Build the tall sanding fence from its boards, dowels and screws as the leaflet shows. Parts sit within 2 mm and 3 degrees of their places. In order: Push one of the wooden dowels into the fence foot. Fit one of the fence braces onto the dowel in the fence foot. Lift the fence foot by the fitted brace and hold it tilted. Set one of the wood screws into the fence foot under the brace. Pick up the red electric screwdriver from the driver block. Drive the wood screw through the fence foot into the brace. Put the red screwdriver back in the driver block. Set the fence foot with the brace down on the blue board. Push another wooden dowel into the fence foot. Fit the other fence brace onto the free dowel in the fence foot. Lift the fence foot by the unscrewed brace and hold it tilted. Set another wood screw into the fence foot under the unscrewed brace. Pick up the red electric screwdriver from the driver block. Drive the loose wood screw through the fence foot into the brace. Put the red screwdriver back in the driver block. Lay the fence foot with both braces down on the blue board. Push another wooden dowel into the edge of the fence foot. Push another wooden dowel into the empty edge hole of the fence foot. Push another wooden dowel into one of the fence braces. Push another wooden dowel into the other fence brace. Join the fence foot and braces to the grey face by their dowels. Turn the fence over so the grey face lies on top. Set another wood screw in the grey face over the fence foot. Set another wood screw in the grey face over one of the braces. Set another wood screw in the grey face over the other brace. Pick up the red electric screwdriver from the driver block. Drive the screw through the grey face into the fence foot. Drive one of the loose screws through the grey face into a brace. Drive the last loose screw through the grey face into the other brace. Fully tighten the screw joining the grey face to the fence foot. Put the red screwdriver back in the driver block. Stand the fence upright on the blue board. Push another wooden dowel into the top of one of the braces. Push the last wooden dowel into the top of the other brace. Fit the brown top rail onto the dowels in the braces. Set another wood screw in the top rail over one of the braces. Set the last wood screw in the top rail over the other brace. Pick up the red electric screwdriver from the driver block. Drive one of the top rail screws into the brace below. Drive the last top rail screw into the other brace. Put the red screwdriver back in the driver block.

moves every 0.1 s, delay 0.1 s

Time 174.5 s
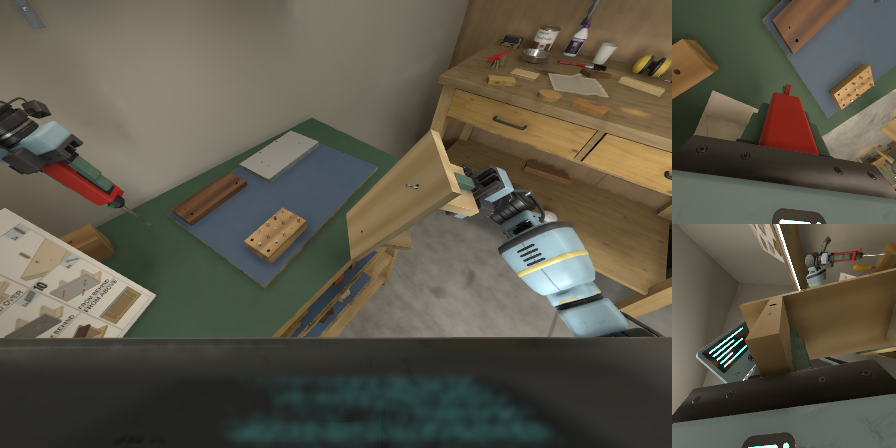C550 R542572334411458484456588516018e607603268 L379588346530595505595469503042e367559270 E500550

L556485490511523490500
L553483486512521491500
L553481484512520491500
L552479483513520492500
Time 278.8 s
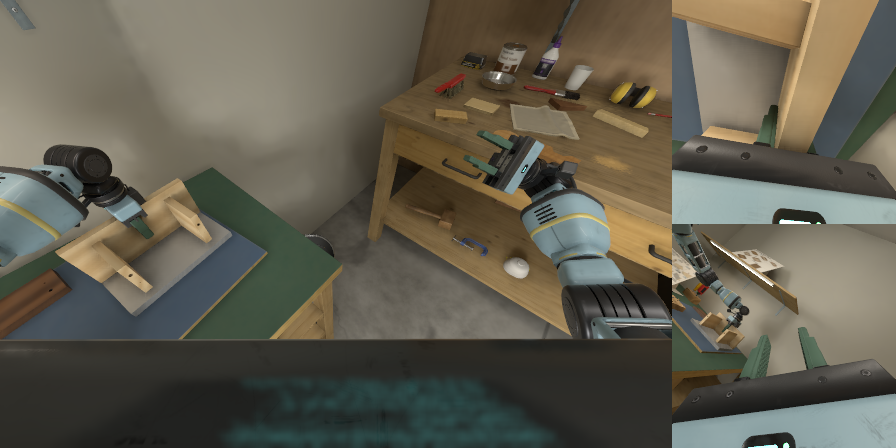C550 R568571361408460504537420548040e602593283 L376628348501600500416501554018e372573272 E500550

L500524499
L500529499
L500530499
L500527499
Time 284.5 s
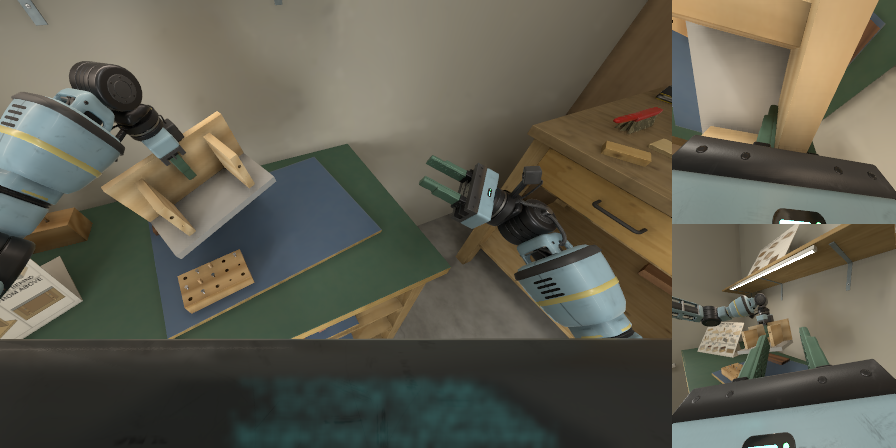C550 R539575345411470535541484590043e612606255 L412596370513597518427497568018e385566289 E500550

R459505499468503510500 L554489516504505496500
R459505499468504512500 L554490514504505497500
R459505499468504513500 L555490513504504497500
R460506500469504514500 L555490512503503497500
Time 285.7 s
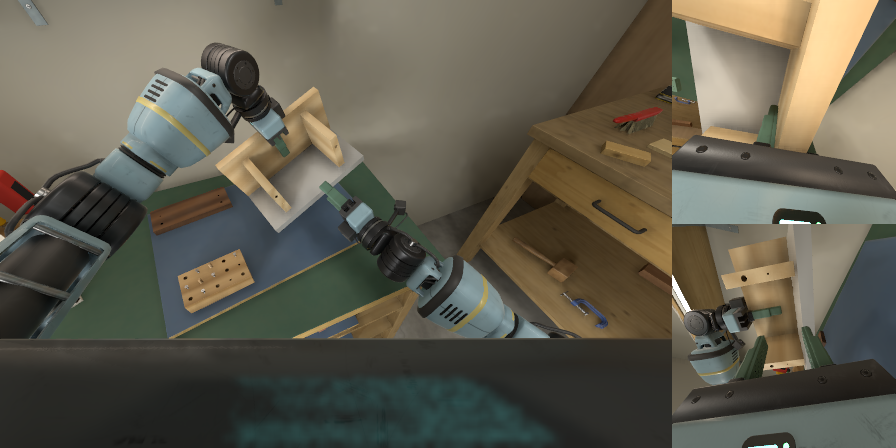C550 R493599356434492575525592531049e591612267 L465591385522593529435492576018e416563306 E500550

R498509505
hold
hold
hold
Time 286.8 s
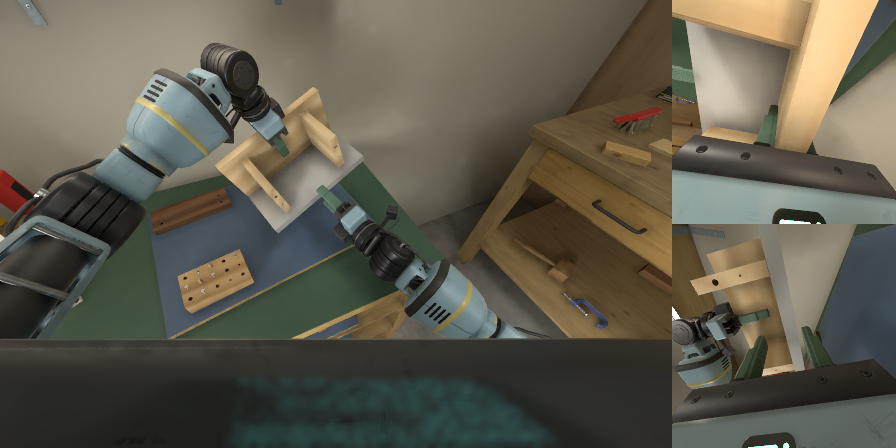C550 R492603358435493576523593528049e584615266 L465591385522593529435492576018e416564306 E500550

hold
R499500501
R492503511501501501500
R485505521502502502500
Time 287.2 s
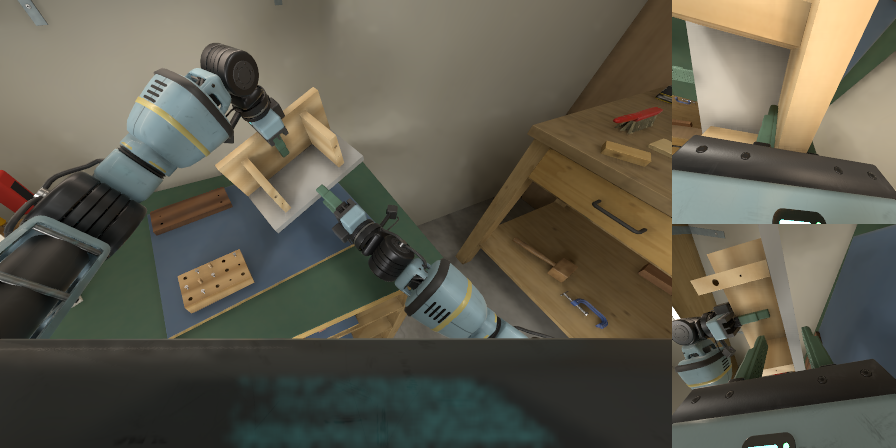C550 R491603359436492576523593529049e584615266 L465591385522593529435492576018e416564306 E500550

R480503525
R479498525
R480495524
R482497521
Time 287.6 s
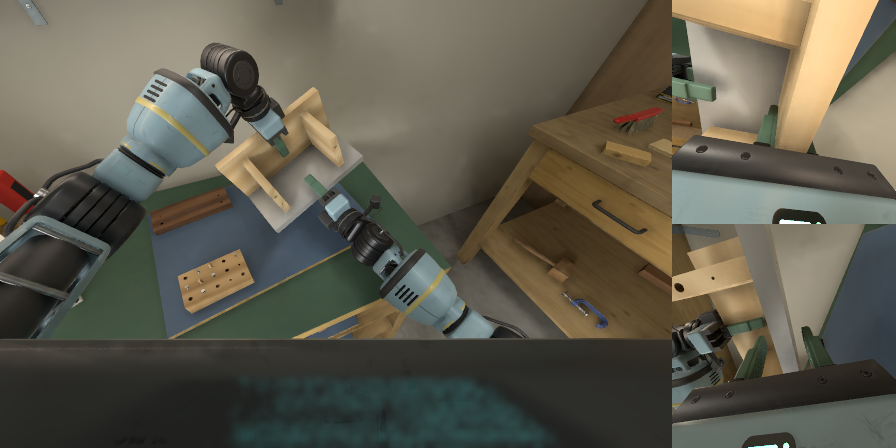C550 R483604370437490577522593530049e571615270 L465591385522593529435492576018e416564306 E500550

R486498516
R490498510
R495498505
R499499501
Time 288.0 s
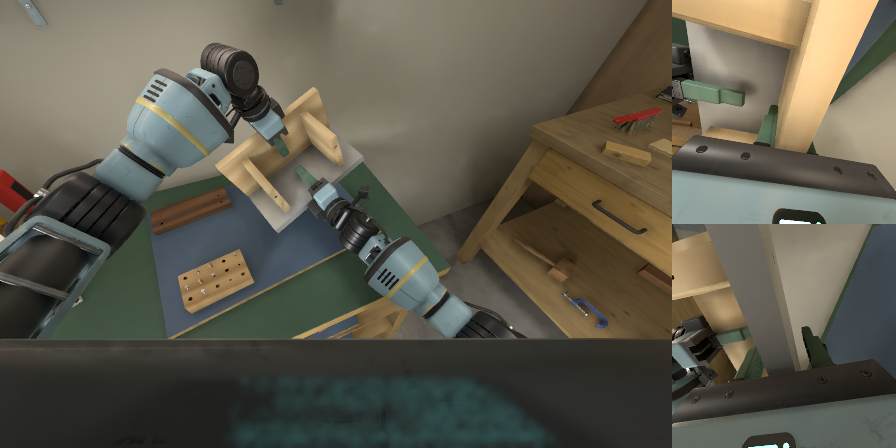C550 R477603377437490577522593530049e562612276 L465591385522593529435492576018e416564306 E500550

hold
R501500499500500500460
R500500499500500500460
R500500499500500500460
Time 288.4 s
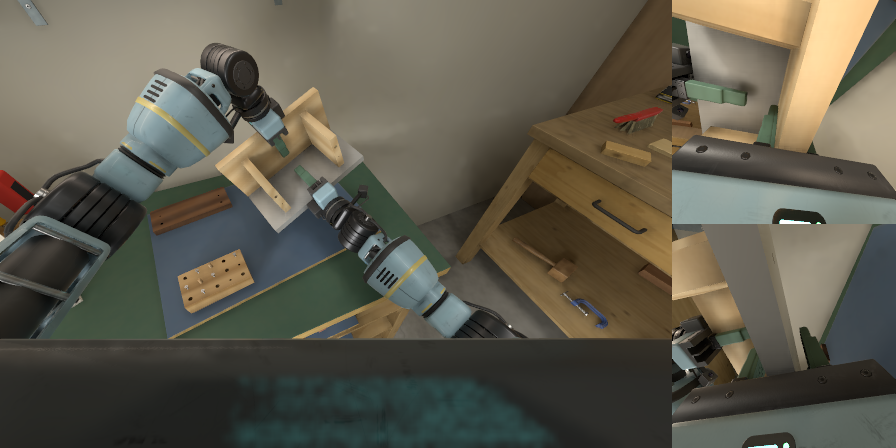C550 R477603377437490577522593530036e562612276 L465591385522593529435492576018e416564306 E500550

R500499499500500500471
hold
L500496499500500499500
L500497499
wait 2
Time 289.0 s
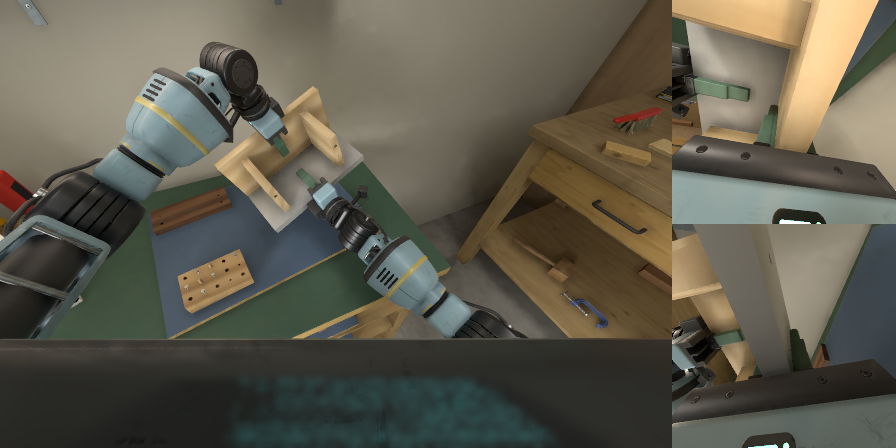C550 R477603377437490577522593530018e562612276 L465591385522593529435492576018e416563306 E500550

L500497499500500499522
hold
hold
hold
L497490495
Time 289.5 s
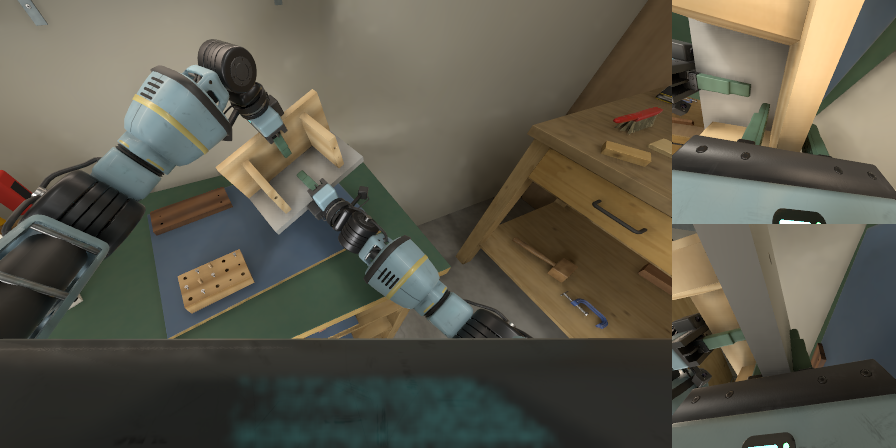C550 R477604377437492577523593528018e563612277 L465590385523593529435493576040e416563306 E500550

L492470489
L487454484
L485451482
R504490503507502495500 L479465478499502501500
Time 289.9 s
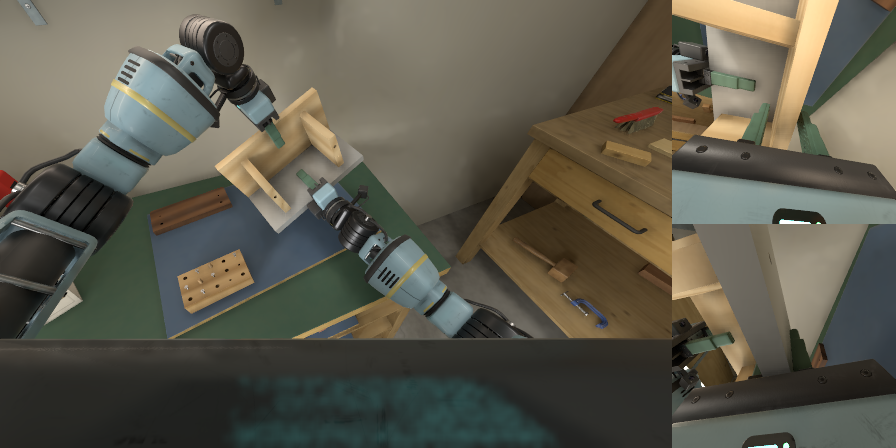C550 R477604377437492577523593529018e563611277 L462579381523593529435492576040e412559306 E500550

R510478509517504483500 L468486473499504502500
R514469513523505475500 L460504470499505503500e460508481
R514467513525506473500 L457512468499506504500
R513472509525506473500 L457515468498507504500
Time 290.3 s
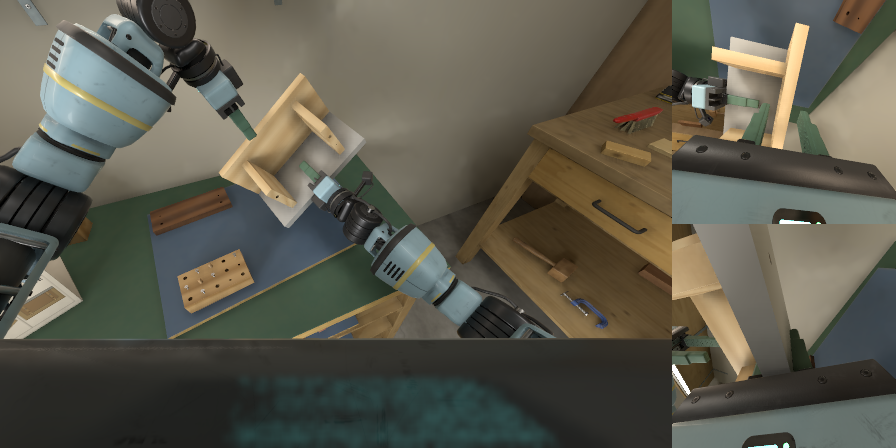C550 R481597380438491578546577545018e569607282 L449570370522593528439491579040e400558301 E500550

R510478505525506474500 L458516468498507503500
R508485502524506474500 L458516468498507503497
R505489499523507473500 L459518467498508504500
R504491497523507473500 L462521466498510505495
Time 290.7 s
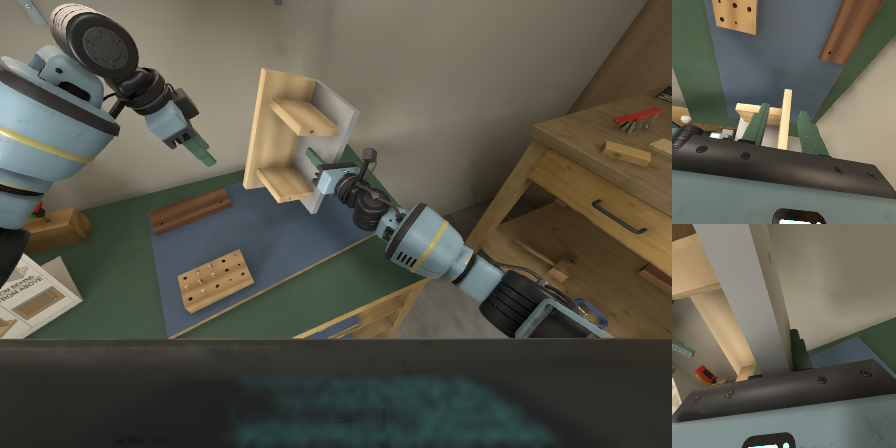C550 R485590383441489580575529560018e576599289 L431577357520595524448489585039e384564289 E500550

R503494496523507474500 L465526466497512506500
R502497495523507474500 L470531466497515507496
R502497494523507473500 L475536466497517507500
R503499492522507473500 L482540467496519507496
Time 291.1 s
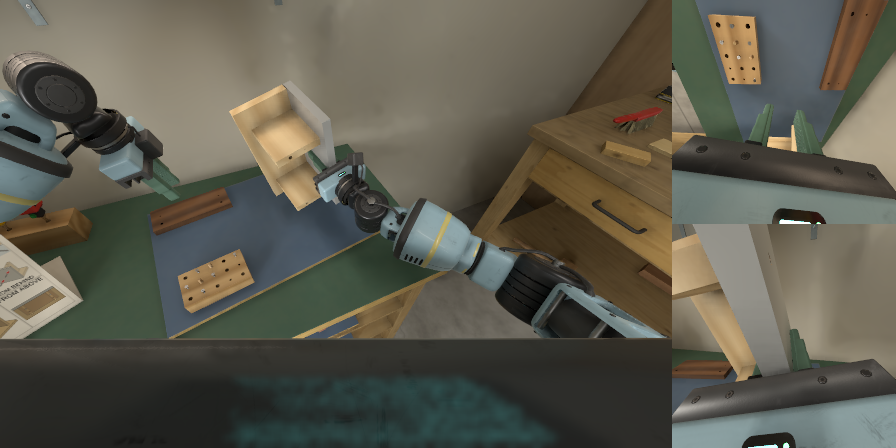C550 R487589382444487582581473552018e581592293 L415588342515597518465488593030e371566273 E500550

R503501489522507473500 L489543470494521508500
R503505486522508472500 L504542478494521508496
R502508483522508472500 L524537491495520507500
R502513477522508472500 L538531503496517505500e523518527
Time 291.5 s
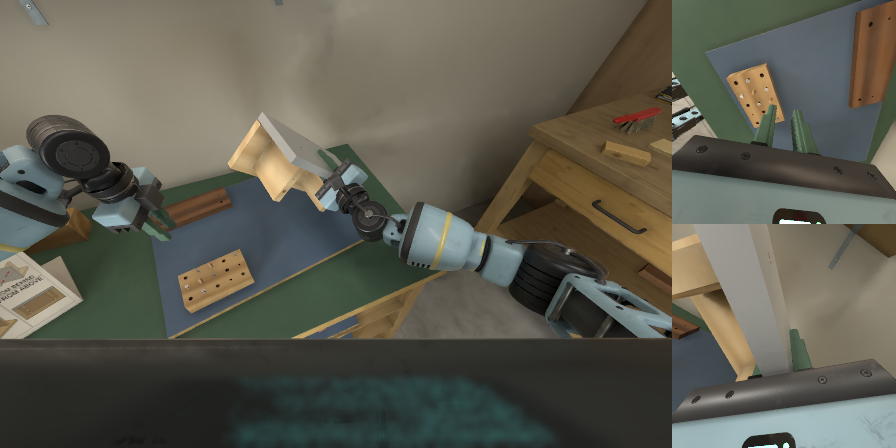C550 R489591378446486583561425526018e585588296 L411606330508599507496493600022e366569264 E500550

R503520471522508471500 L545524511497513504500
R503528470519507474500 L542524512497509503500
R501535475515505481500 L535530510498507502500
R500531484510503488500 L523528506499505502500
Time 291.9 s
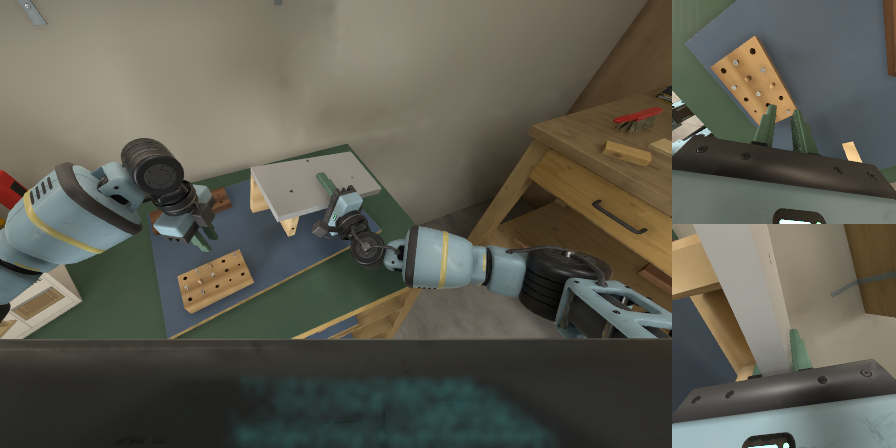C550 R490601366449484585522403495018e587589294 L428618333502600500517499599022e378577276 E500550

R499515493505501495500 L510515503
R500499499 L502503501
hold
hold
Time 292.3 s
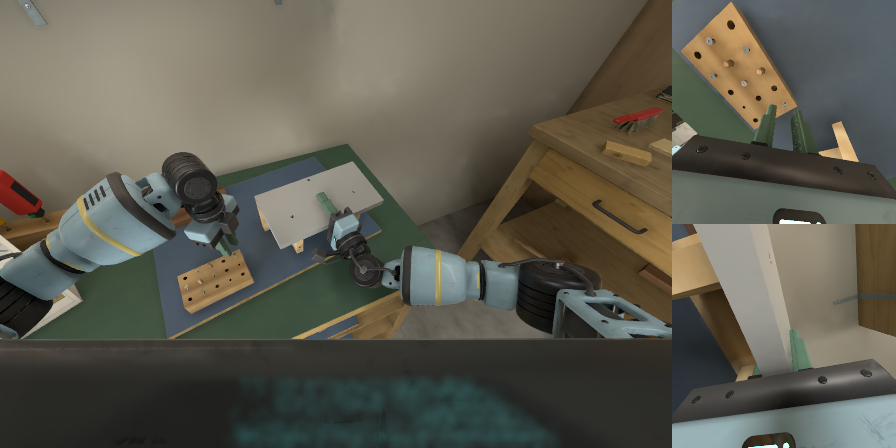C550 R490610362449483585510401486018e586593291 L435626335501600499521501598022e383581280 E500550

hold
hold
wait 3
L500498499
hold
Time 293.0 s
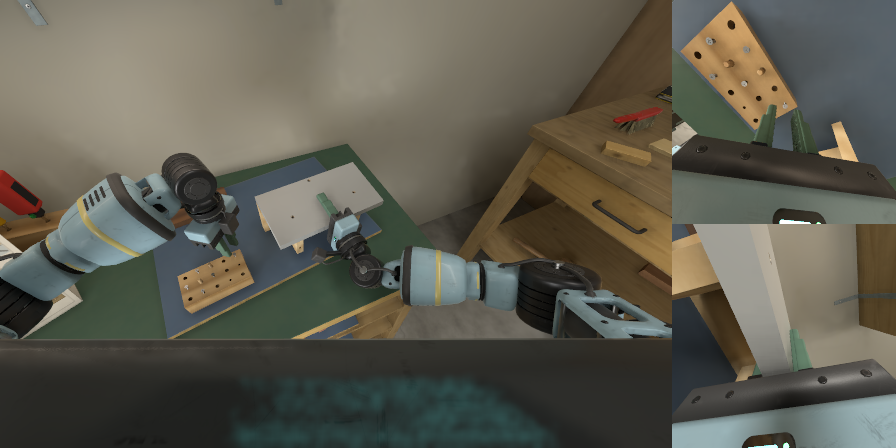C550 R490610362449483585510401487018e586593291 L434626335501600499521501598022e383581280 E500550

R500496499
L500499500
hold
R499497500
R499500500
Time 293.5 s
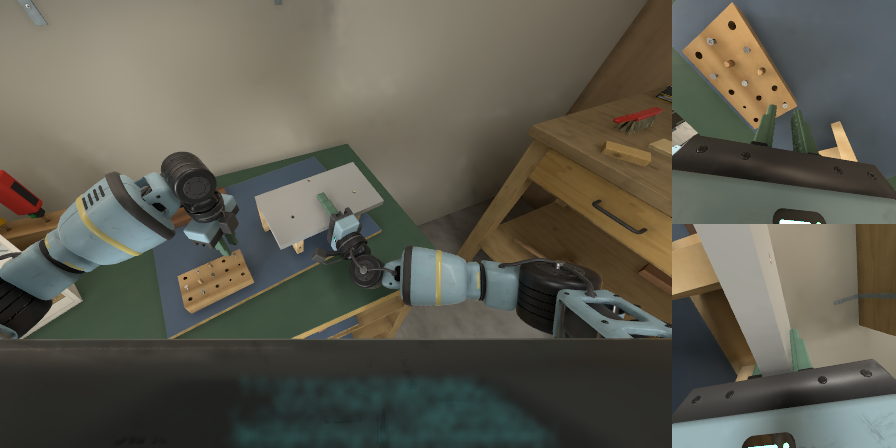C550 R490610362449483585510401487018e586593291 L434625335501600499521501598022e383581280 E500550

R499503499503500501500
R500505499
R500505499503500499522
R500502499
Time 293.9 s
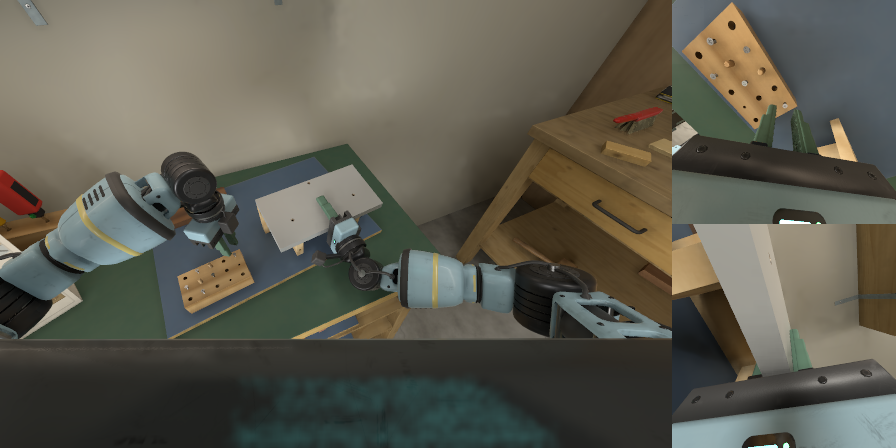C550 R490613362449482584510402485018e585594291 L434625335501600499521501598022e383581280 E500550

hold
hold
hold
hold
